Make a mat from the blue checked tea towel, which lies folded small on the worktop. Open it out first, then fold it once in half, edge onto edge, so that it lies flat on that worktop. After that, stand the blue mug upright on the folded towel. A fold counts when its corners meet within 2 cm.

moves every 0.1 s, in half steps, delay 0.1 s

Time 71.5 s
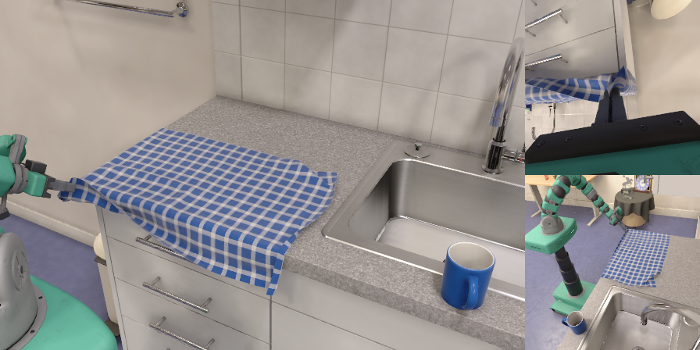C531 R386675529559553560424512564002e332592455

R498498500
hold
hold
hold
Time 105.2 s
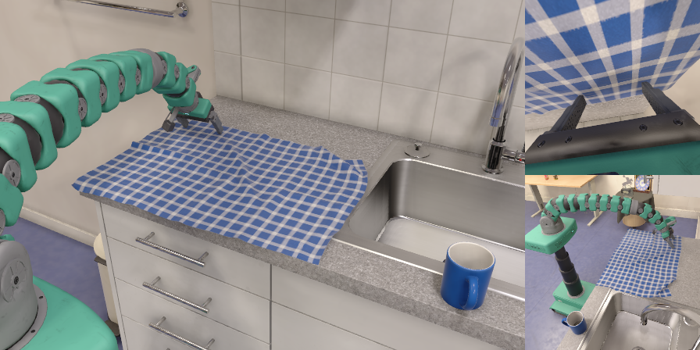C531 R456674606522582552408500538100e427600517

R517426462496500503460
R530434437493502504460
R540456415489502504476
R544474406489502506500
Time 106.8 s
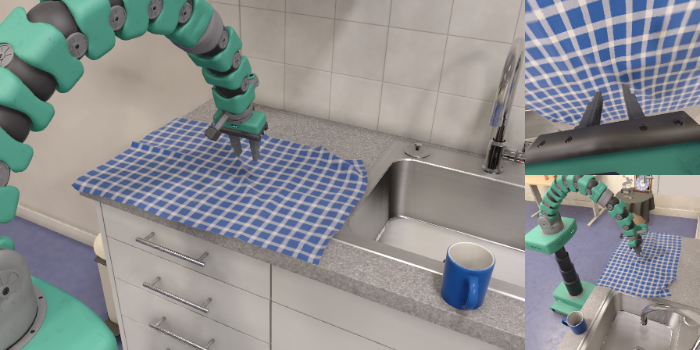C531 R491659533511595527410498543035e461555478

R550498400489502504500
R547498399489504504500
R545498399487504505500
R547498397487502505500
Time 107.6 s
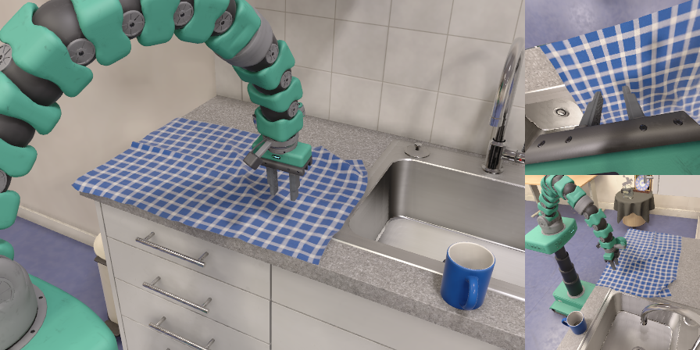C531 R511659491505599513411499546035e480550452

R546518403487504505500
R542532414489502504500
R535542428489502504500
R526540446
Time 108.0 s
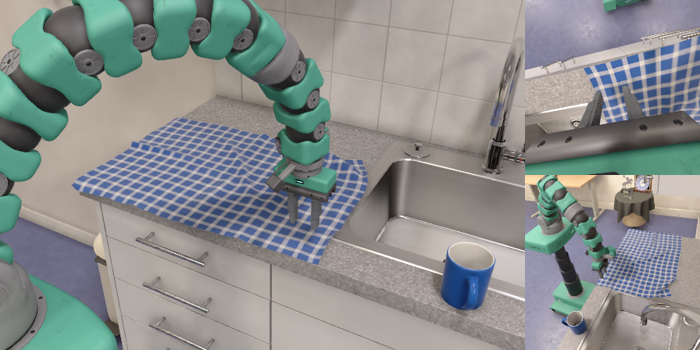C531 R520664473502600505412499548035e489553442

R517528464494502501500
R506510480
hold
R500498498
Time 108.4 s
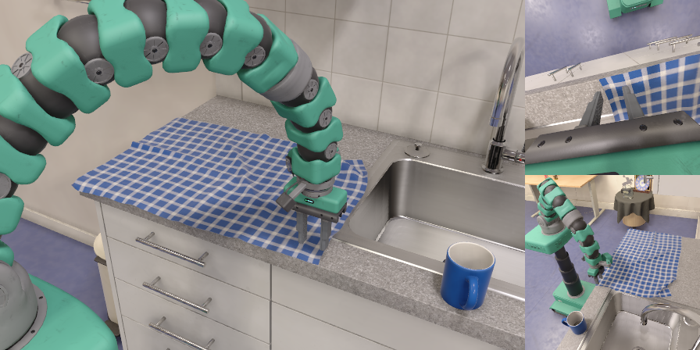C531 R523670466500600501413500549035e493558439

hold
hold
hold
R493508504
R487518507
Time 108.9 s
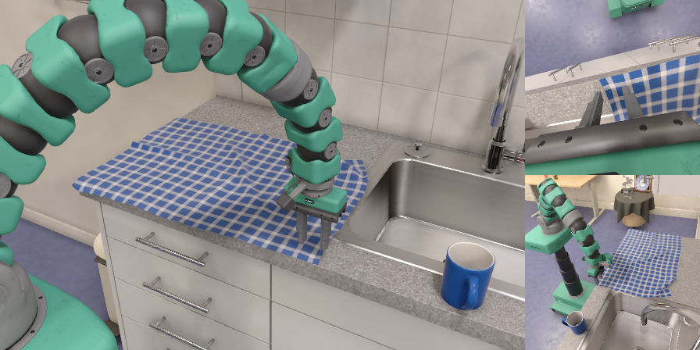C531 R523670466501600501413500549035e493558439

R489524506
R495524503
R498520500
R498514500
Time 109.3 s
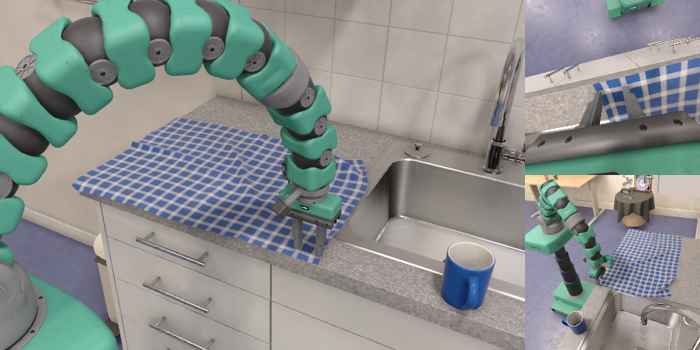C531 R521675468501600501413500549035e493561442

R500506498
hold
hold
R498502498500500502500
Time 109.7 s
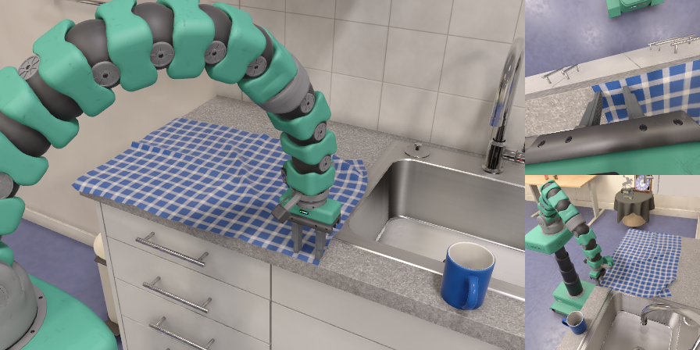C531 R521677468501600501413500549036e494563442

R498504498503500504500
hold
R498504500500500502500
hold
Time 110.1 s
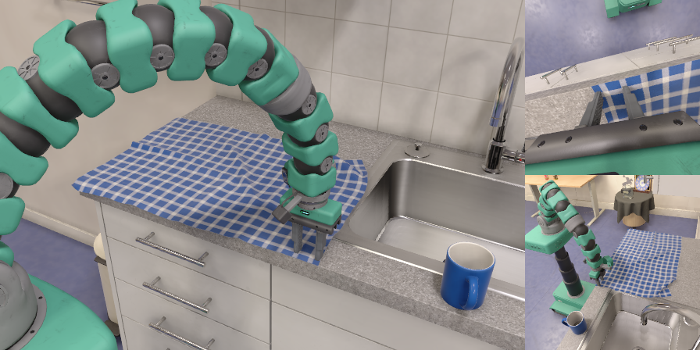C531 R521677468499600502413498549035e494563441

hold
R498504498500500498500
R500504498497500496500
R500502498497500496500
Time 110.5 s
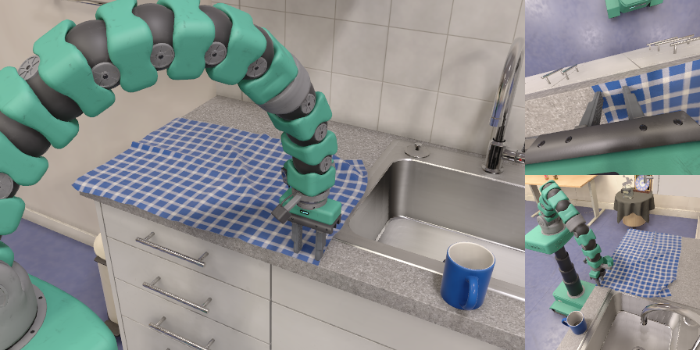C531 R521677468500600501413500549035e494563442

hold
hold
R496504501500500500490
R495504503500500500490
R493502504500500500490
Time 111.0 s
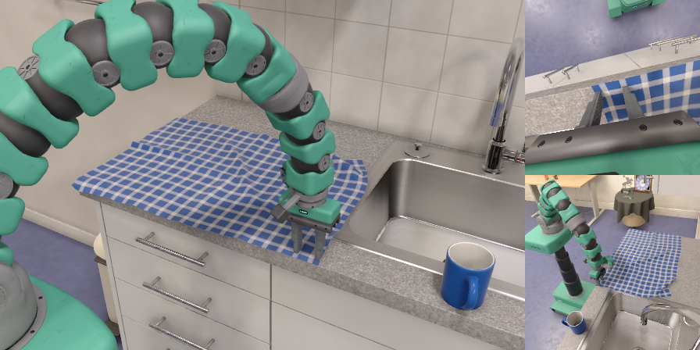C531 R521677468501600500413501549035e493562443

R493502504500500498490
R490502502500500498490
R490504502500500500492
R490504502500500500492
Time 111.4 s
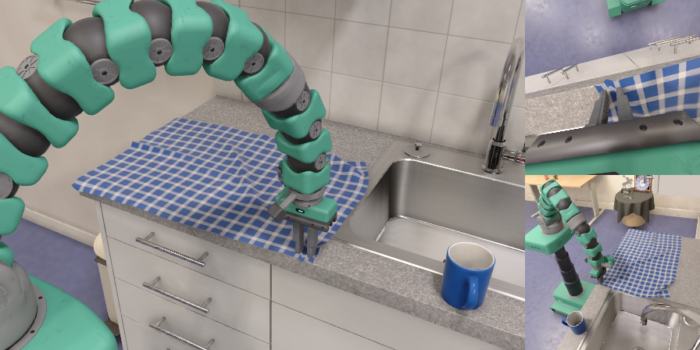C531 R520677469502600500413501549015e492562443

R491502504
R494502501500500500495
hold
hold
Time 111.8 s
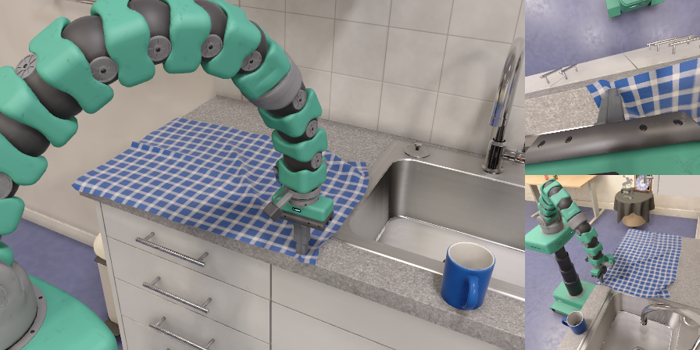C531 R518677469502600500413502549000e492562444

hold
hold
R505502495500500500518
R512502489500500500536
R518502486
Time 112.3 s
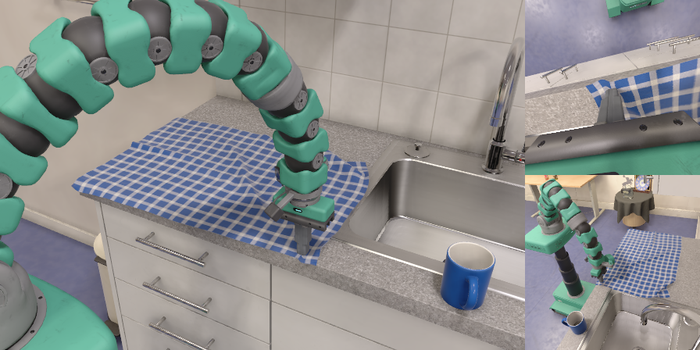C531 R519677469502600501413501549002e492562444

R516502489
R509504492500500502500
R503504495501500504500
hold
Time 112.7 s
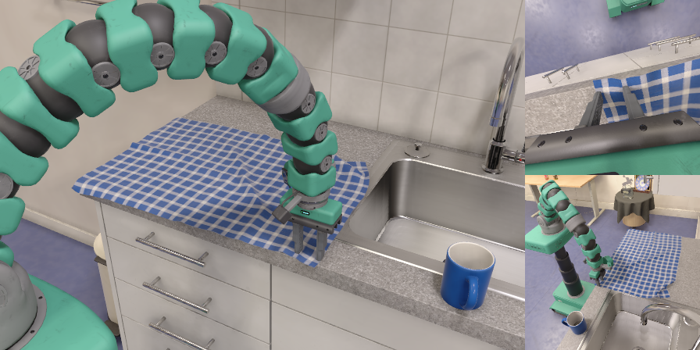C531 R522677467500600501413500549036e494563442

hold
hold
R496504501500500500492
R495504503500500500490
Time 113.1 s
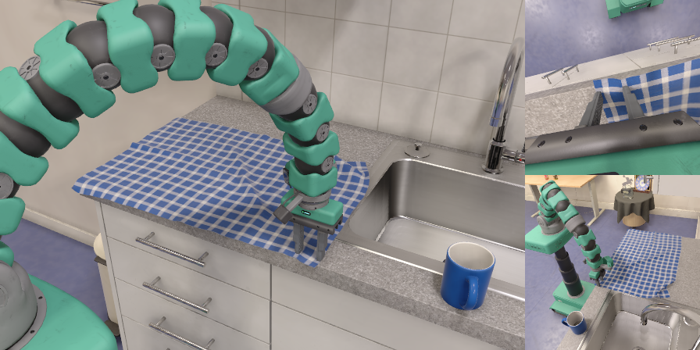C531 R522677467500600501413499549036e494563441

R493504504500500500492
R493504504500500500490
R493504504500500502493
R493504504500500502492
